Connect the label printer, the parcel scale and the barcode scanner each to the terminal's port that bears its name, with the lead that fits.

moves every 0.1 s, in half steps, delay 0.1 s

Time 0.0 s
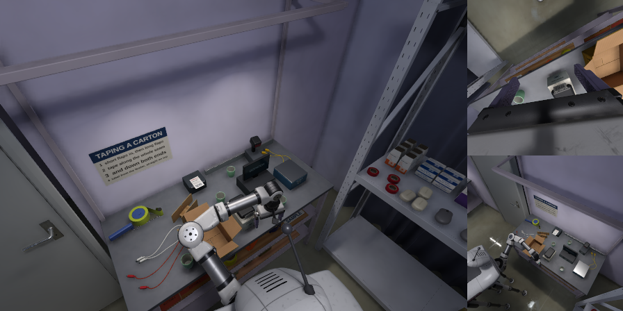C542 R539752407500600500405500469110e460704366

hold
B504499503
B516496510
B531493519
B544490527
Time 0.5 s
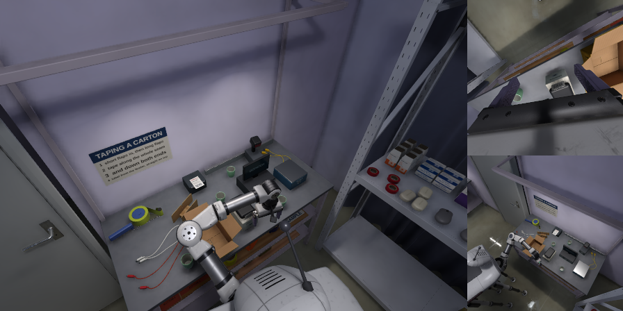C542 R532752416500600500406500465110e456704370

B552488533
B556488536
B554488534
B547489530
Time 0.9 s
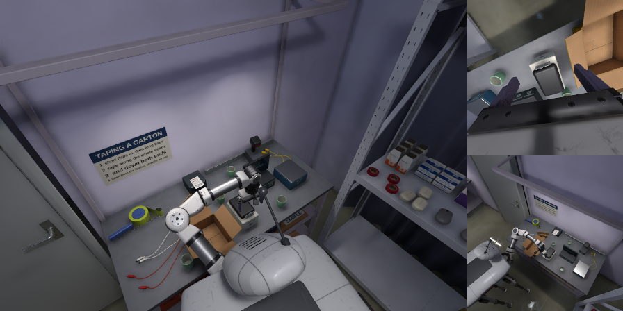C542 R514752436500600500410500456110e441704385

B536492523
B522495514
hold
hold
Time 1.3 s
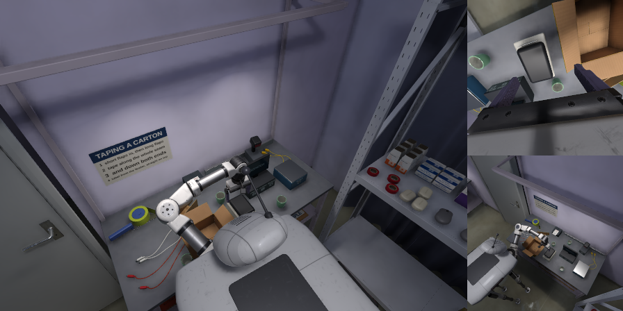C542 R504752446500600500412500452110e434704391

hold
hold
hold
hold
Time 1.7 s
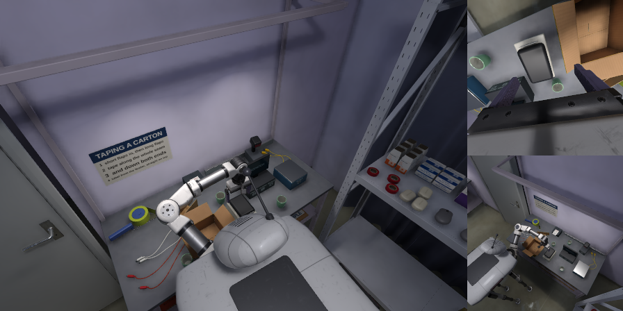C542 R505752445500600500412500452110e434704391

hold
R480506494501492502460
R454512487500484504460
R422520478500474507460
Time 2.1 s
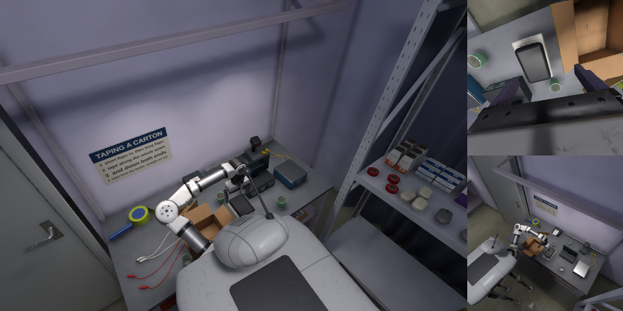C542 R500753444499600500415499447103e432704387

R400526473499466510460
R386530470498462511460
R381530469498460511460
R379530465498458511460
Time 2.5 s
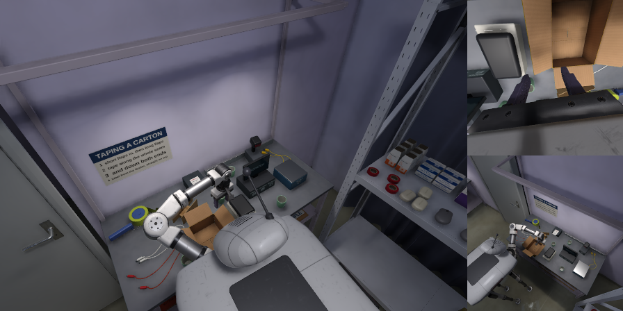C542 R477759438491600498433493426047e423705371

R379532463496460512471
R381532462496460512500
R383530458493460511500
R385530452493460511500
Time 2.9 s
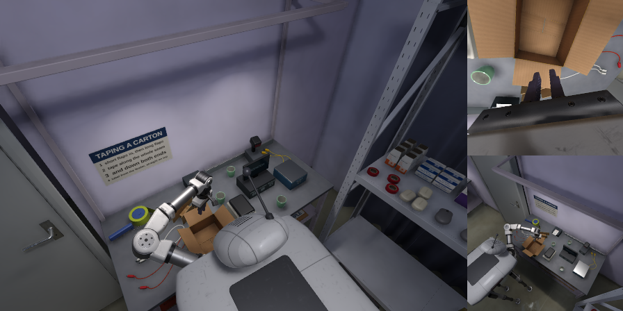C542 R451766429485598491459485410018e419706355

R389530447493460511500
R389530445492460510500
R391530443491460508500
R391532443491460508500
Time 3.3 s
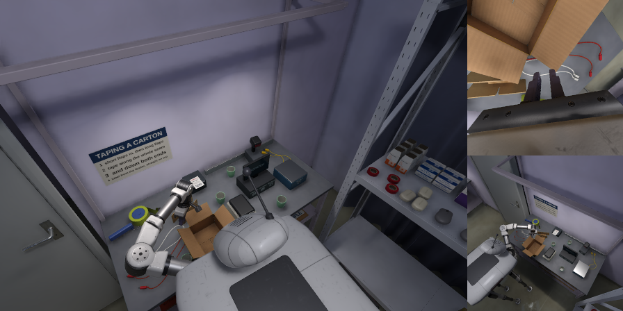C542 R424774416483596478493477403018e417707342

R392530445491460508500
R390530446490460506500
R390530449490462506500
R391530451489462505500
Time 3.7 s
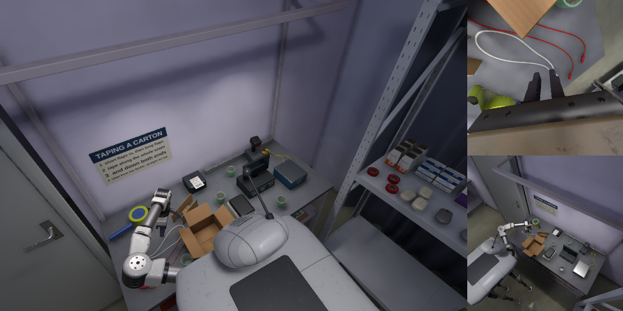C542 R403779406487594468519471406018e416710336

R392530452489462505500
R397528456489464505500
R405526463490466504500
R428520472492474503500
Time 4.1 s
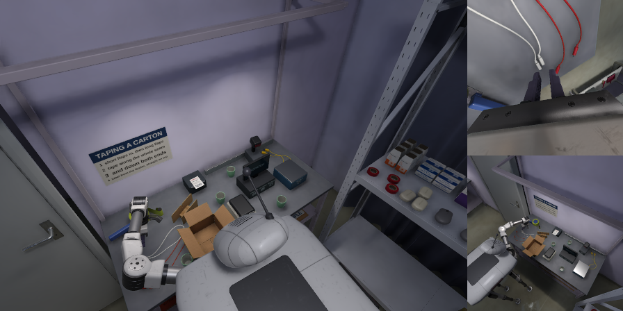C542 R381786396495591458545464418018e415716338

R453512482496484500500
R479504492498494501500
R494502499
hold
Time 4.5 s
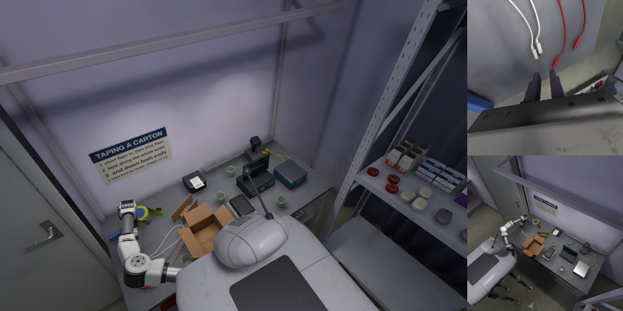C542 R375787393498590456551463423018e414718340

R501500502500500500500
hold
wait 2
R501512502
R503528501
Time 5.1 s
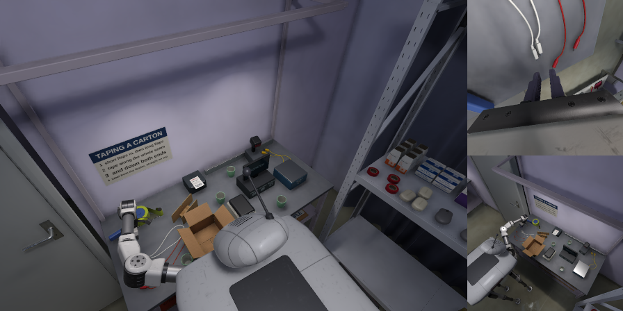C542 R375788394498590456551463423018e414718340

R506544501
R507550503
R507542503
R504530502
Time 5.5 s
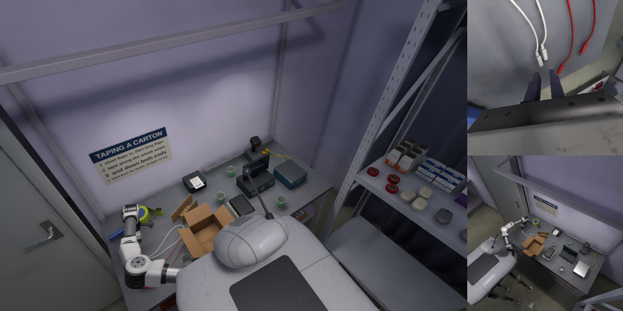C542 R376798394499590456551463423018e413723341

hold
R500504500500498500500
hold
R500500500500500500500
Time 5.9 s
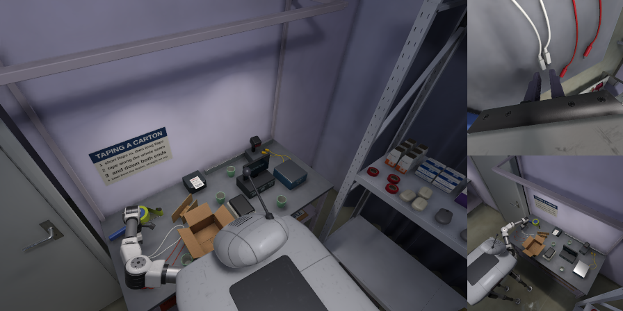C542 R376799394499590456552463423018e413724341

hold
R500500500
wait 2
R500516500
R500530500
R500534500
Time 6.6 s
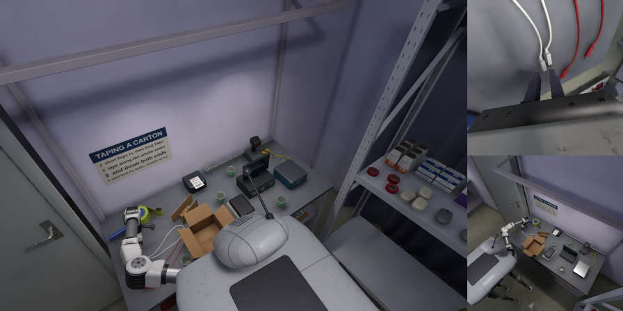C542 R376803394499590456552463423018e413726342

R500528500
R500522500
R500516500
R502510496
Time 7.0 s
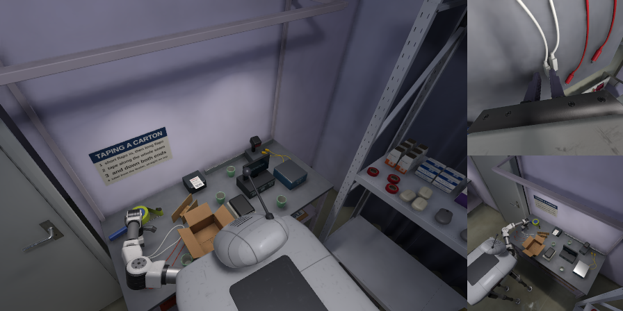C542 R376808394499590456552463423018e412728342

R505504492
R505504490
R505504490
R506506491501500502500
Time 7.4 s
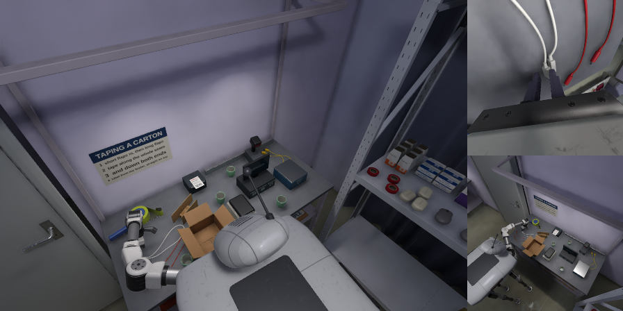C542 R377808393499590456552463423018e412728341

R505508492505500504500
R503510493515500509500
R501510494524502516497
R501512494531500519500
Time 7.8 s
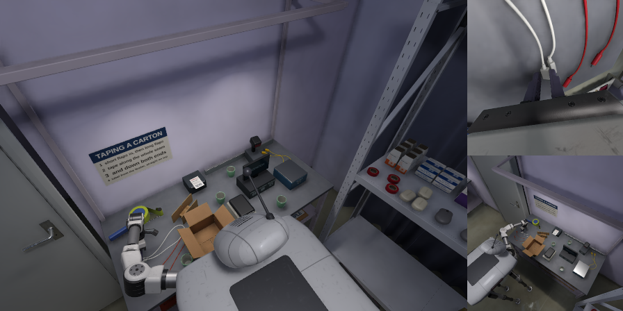C542 R378808392492593464553474420018e413726333

R503514493532500520500
R503516493527500516500
R503518493518500510500
hold
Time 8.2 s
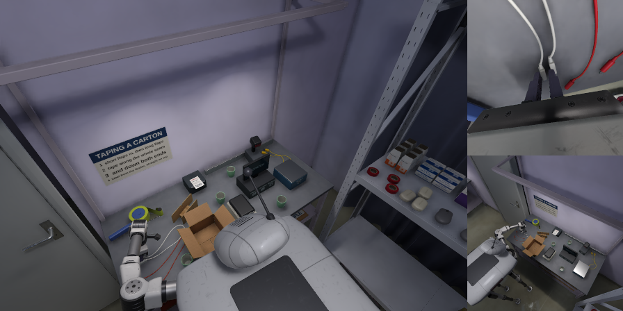C542 R378807391480596482555496417015e416724320

hold
hold
hold
hold
R500508500503500501500
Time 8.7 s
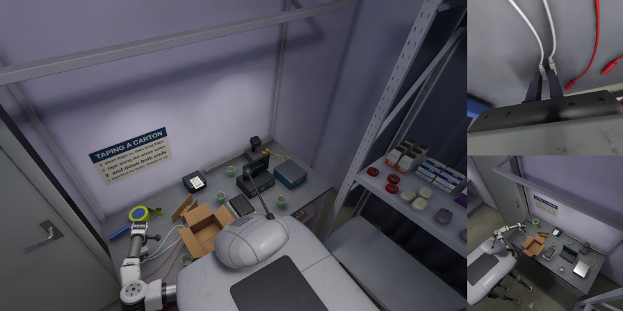C542 R378807391480597483555497417015e416724320

R498498504505500504500
R495498508505500504500
R495500510
R494506509
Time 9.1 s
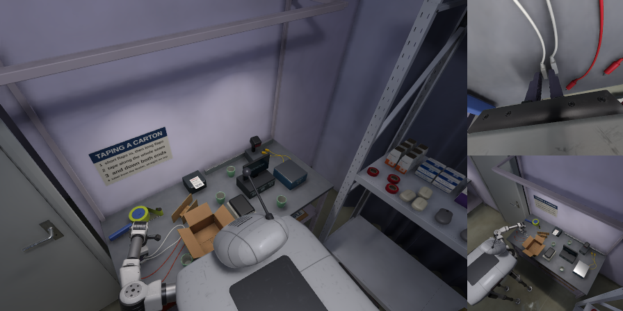C542 R378807393478597486556500417016e416724319

R495512508
R496512505
R496510505
R494506509
